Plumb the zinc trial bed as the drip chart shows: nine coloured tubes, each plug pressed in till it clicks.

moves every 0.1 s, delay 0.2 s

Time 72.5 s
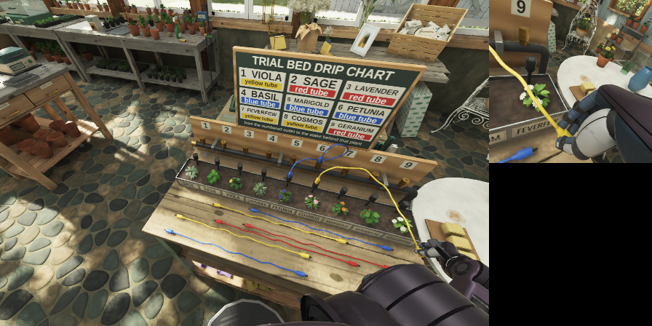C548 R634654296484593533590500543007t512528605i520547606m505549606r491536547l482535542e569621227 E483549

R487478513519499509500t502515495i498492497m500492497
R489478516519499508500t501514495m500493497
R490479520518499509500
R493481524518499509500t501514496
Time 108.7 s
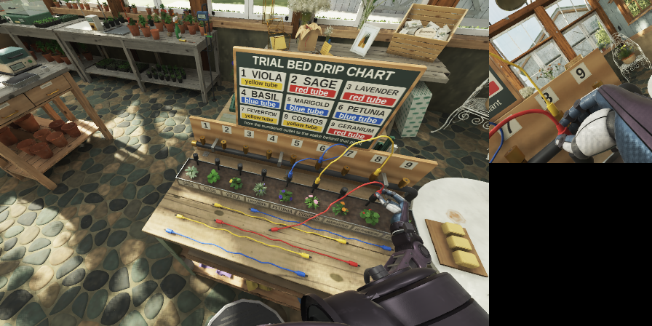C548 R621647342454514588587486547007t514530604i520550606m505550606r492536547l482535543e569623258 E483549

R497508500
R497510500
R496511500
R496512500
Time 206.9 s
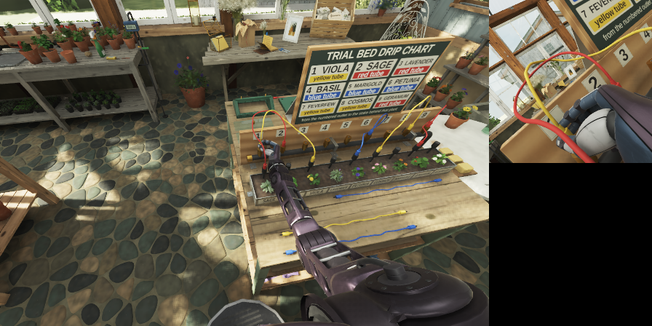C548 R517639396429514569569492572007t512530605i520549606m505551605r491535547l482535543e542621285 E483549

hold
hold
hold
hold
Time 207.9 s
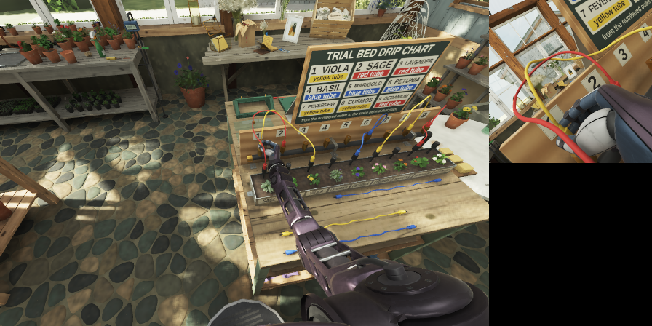C548 R517639396429513570569493572007t513530604i520549606m505551605r491535547l482535543e543621286 E483549

R497509498
R497511497
R497512498
R497513498
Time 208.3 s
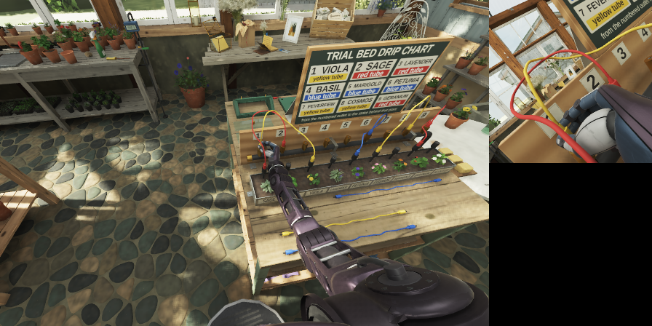C548 R517640396430513570569492572007t513531604i520549606m505551605r491536547l482535543e543620287 E483549

R496514498
R497513498
hold
hold
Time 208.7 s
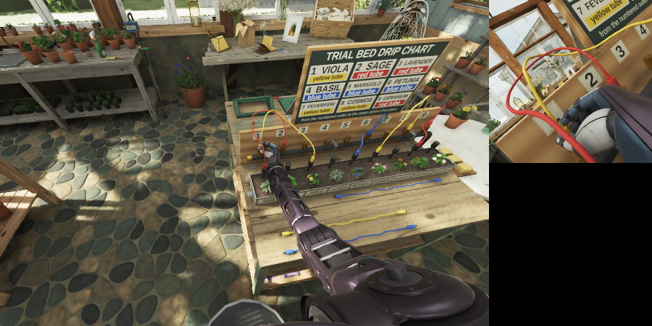C548 R517642396430512570570492571006t514532604i521550606m504552605r491536547l482535543e543620288 E483549

R497512498
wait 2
R498506498
R499500499t501518492i497488496m500489495
R499500499t500506498i499496499m500496499
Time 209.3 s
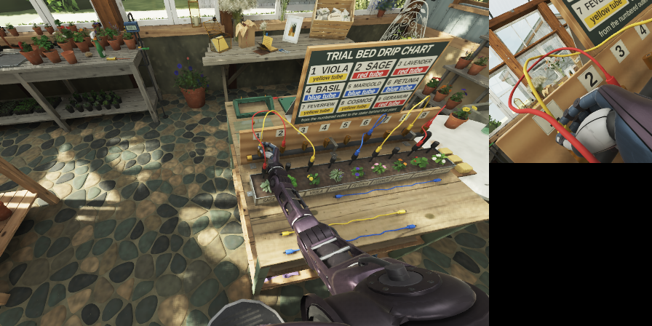C548 R517642397430512570570491571006t515533604i521551606m504552606r491536547l482535543e544619289 E483549

Rt501499500i500501500m500501500
Rt501498500i500504500m500503500
Rt501496500i500506500m500505500
Rt499494500m500504500r500500501l500498502
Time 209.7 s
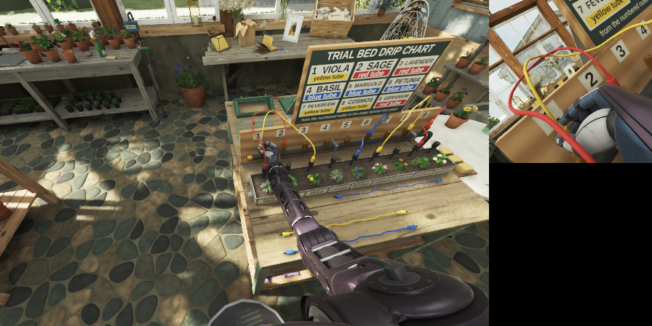C548 R517641396429514569569493572009t515531604i521551606m504553606r491536547l482535543e543620286 E483549

R499499499t498495500i498502499m501502499r500498505l500499502
Ri499499499m501498499r500499504l500499504
R500498498t499496500i499500500m501500500
R505497492t499497500i500501500r500500502
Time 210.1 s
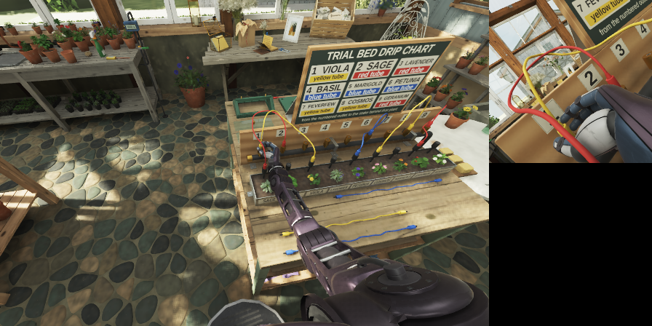C548 R517642395429514569569493572019t514525604i521557606m504558606r492535549l482534545e543620286 E483549

R510494484m500501500l500500501
R514491474500499499500r500500502l500500501
R516489467500498497500l500500501
R516489459499498496500r500500502l501500501
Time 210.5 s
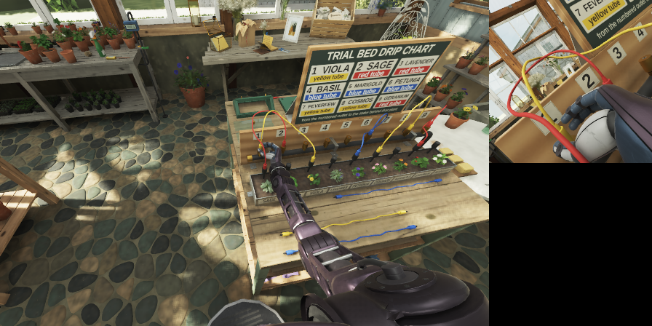C548 R519641393429514569569493572023t513522604i520557605m505557605r492534553l481534547e544622282 E483549

R514490454498497494500
R512493449498495492500l500500501
R511496447497494490500r500499501
R511500446496493489500
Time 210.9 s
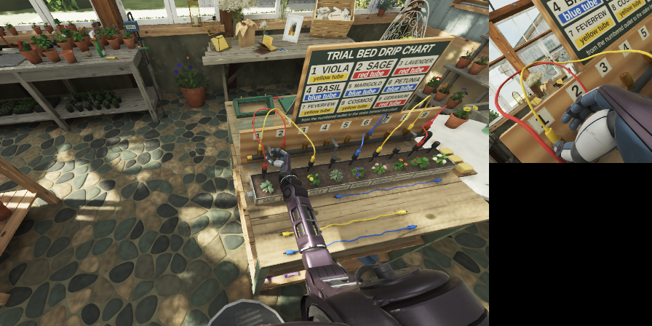C548 R525637378428520567567491574023t513522604i520557605m505557605r492534555l482534549e546628265 E483549

R510504447496492487500
R509507449496491486500l501499501
R507510452495490485500
R505510460495491487500
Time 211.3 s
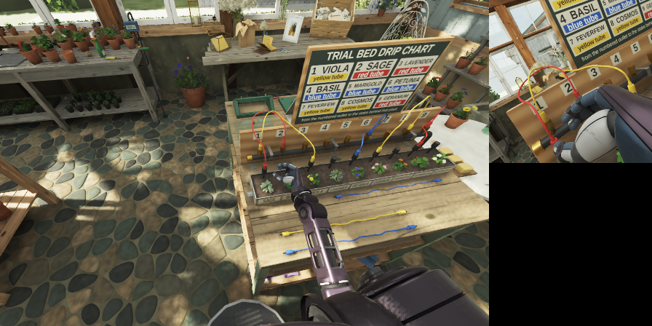C548 R530637359427532561560486579023t513522604i520557605m505557605r492533556l481534549e555629246 E483549

R504510468496492489500
R502508478497495492500
R501506485498496494500
R500503492
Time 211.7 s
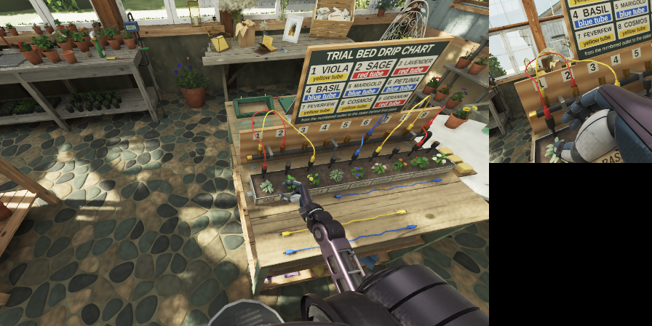C548 R534641340429551549546481587023t513522604i520557605m505557605r492533556l482533550e566623233 E483549

hold
hold
hold
hold
